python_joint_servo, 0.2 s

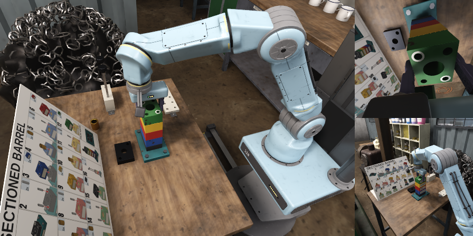R joints 2 31 -20 79 -14 85 44, 599 -133 176, 0 0 -100, -100 1 0, 56. Torso joints 397. Base. Camera 702 363 667, -29 -64 -72, -93 35 7
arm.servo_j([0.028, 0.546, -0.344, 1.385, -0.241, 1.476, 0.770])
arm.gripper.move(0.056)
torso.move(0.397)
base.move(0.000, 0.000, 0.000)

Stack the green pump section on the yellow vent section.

arm.servo_j([0.028, 0.546, -0.344, 1.376, -0.248, 1.490, 0.766])
arm.gripper.move(0.046)
